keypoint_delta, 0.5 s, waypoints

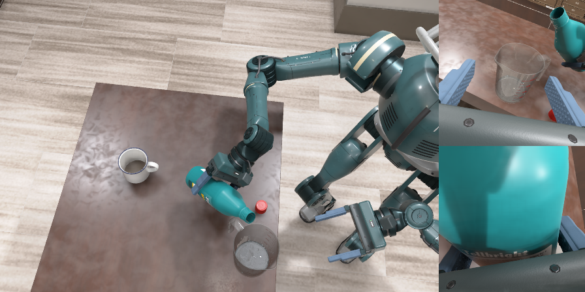R 1 1056 426, -59 67 -45, -75 -66 2, 83. L 281 970 283, -93 31 -19, -20 0 98, 88. Camera 1197, 2 88 48, 100 -3 0

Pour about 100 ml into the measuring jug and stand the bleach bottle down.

R497500504512486477515510489 L500500500
